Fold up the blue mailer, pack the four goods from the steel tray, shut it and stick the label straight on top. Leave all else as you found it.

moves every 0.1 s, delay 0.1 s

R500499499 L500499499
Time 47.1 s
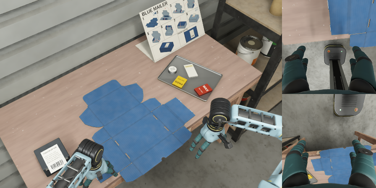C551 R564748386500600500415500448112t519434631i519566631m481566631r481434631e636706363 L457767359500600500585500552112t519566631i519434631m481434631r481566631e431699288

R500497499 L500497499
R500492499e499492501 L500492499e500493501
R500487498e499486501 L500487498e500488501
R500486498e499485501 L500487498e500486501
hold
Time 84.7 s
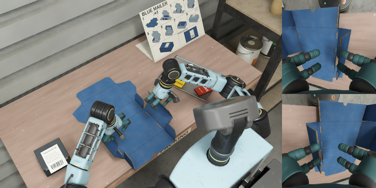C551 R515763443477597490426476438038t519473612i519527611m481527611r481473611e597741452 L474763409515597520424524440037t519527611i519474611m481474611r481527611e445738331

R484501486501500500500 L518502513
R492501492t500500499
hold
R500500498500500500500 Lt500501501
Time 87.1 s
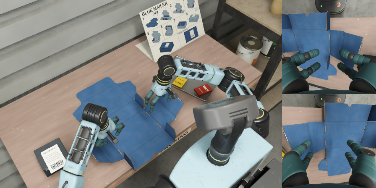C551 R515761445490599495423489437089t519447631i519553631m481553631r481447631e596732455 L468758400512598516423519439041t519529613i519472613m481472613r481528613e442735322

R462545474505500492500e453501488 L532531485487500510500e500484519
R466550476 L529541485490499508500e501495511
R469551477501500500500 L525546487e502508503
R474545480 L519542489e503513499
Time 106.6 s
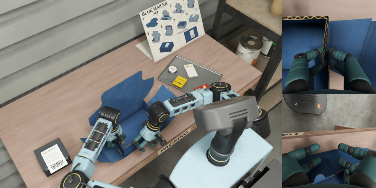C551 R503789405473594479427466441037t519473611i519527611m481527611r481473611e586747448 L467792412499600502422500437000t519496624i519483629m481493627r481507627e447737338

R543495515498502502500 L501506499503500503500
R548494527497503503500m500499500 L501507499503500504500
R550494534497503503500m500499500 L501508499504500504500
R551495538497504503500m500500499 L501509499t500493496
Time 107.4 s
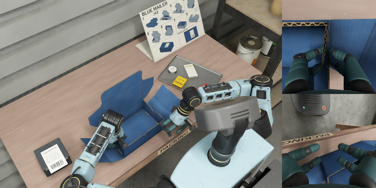C551 R534785423464590476426457448037t519473611i519527611m481527611r481473611e627736448 L467792412493599510422501437000t519496624i519483628m481493627r481507627e446738335

R549497541495505506500 Lt501481485
R548499542495507508500
R547500544494508510500
R542501547494509512500
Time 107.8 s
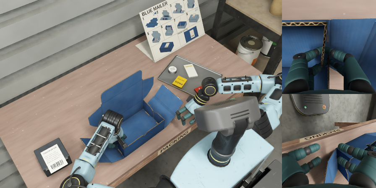C551 R553785439454584473427446457037t519473611i519527611m481527611r481473611e649718436 L467792412494599510422501437000t519495623i519482628m481493627r481507627e446738335

R534501551494510512500
R516501554495510512500
R496501555495509511500
R480501553496508510500
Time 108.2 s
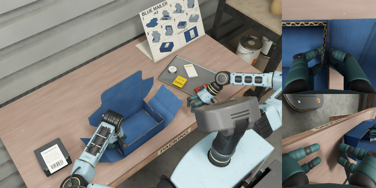C551 R560785457439575473432434470037t519473611i519527611m481527611r481473611e652715433 L467792412493599510422501437000t519495623i519482628m481493627r481507627e446738335

R472500548496507509500
R474499537498506507500
R480499525499504505500
R488500513
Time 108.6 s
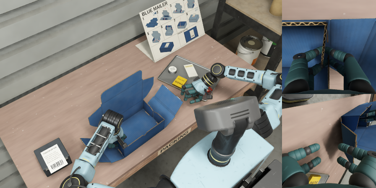C551 R552785471431568475436427477037t519473611i519527611m481527611r481473611e647722438 L467792412494599510422501437000t519495623i519482628m481493627r481507627e446738335

R494500505500501501500
hold
hold
hold
hold
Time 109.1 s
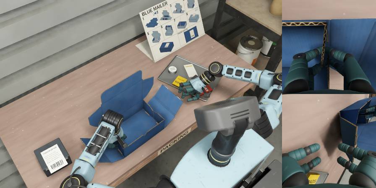C551 R550785473430567476437426478037t519473611i519527611m481527611r481473611e645724440 L467792412493599510422501437000t519495623i519482628m481493627r481507627e446738335

hold
R499500500
hold
hold
R499500500
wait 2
R496500498 L501509499501500502500
R490500496 L501509499503500504500
R482499493500498500500 L501508499504499505500e499500497
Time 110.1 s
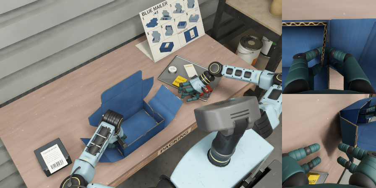C551 R550785473430567476437426478037t519473611i519527611m481527611r481473611e645725440 L467792412493599510422501437000t519495623i519482628m481493627r481507627e446738335

R475496490500497501500 L502508499504499505500
R472491485499496502500
R471487482499495503500e490503507
R472486480499494503500
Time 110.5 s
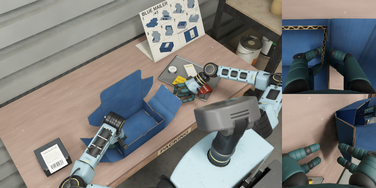C551 R541783469430566473438425476037t519473611i519527611m481527611r481473611e641728443 L467792412490598514422501437000t519495623i519482629m481493627r481507627e445737333

R471487481499492504500
R469491481498490504500
R468494482497488505500
R468498483497487504500
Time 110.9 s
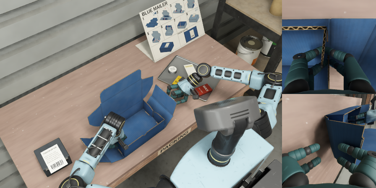C551 R533779463430563466443423472037t519473611i519527611m481527611r481473611e637729445 L467792412490598514422501438000t519495623i519482629m481493627r481507627e445737333

R470500484497487504500
R473502486498488503500i500501500
R476504488499490503500
R480505490500491501500
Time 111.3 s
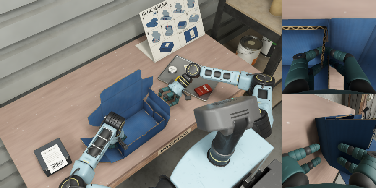C551 R523779457434559454452419467037t519473611i519526611m481527611r481473611e627735449 L467792412490598514422501438000t519495623i519482629m481493627r481507627e445737333

R483506491500493501500
R486504491
R488503492500498500500
R490502492502499497500 L501508499499499501500
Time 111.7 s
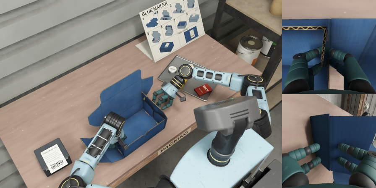C551 R516780454437557447456418463037t519473611i519527611m481527611r481473611e619738450 L467792412490598514422501438000t519495623i519482629m481493627r481507627e445737333

R490503492504500495500 L501507499497499500500
R490505491507500491500 L501505500495499498500
R491507492510500488500e486490507 L501503500493499496500
R492508493513500485500m500501501 L501501500491499494500
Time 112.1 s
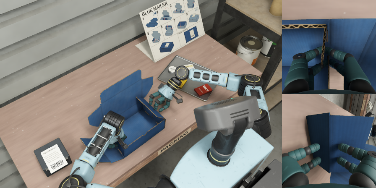C551 R513782451441564450451423459037t519473611i519526611m481526610r481473611e616737452 L467792412492599510422501437000t519495623i519482629m481493627r481507627e445737335

R494509495515500482500 L500499500491500494500
R496509496516500481500m500502502 L500498500492500495500
R499509498517500480500i500502502 L500498500494500496500
R500509498517500480500
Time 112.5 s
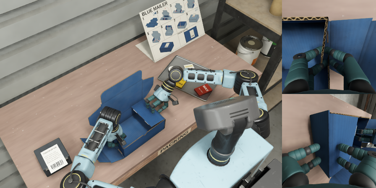C551 R511784450453579460440439449036t519473611i519526610m481526610r481473611e611734454 L467792412499600502422500437000t519494624i519481630m481493627r481507627e446737338

R501508499517500480500m500502502
R502508500517500480500
R502509500517500480500
R502512501516501481500
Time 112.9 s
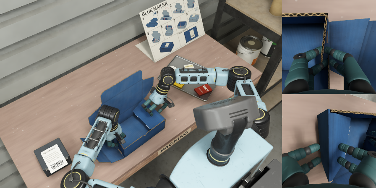C551 R512787450473593477429464439037t519473611i519527611m481527612r481473611e603731455 L467792412501600499422500438000t520494624i519481630m481493627r481507627e447737339

R502515501516501481500e466493499
R503517502515500482500e466494498
R504519502515500482500
R505519503514500484500
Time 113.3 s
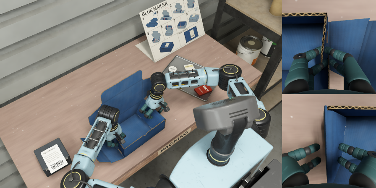C551 R513791451494600494424492436038t519473611i519527612m481528612r481473611e592728455 L467791412501600499422500438000t520494624i519481630m481493627r481507627e447736339

R506517503512500486500 L501499500
R506513503509500490500m500499500
R505509502506500493500
hold
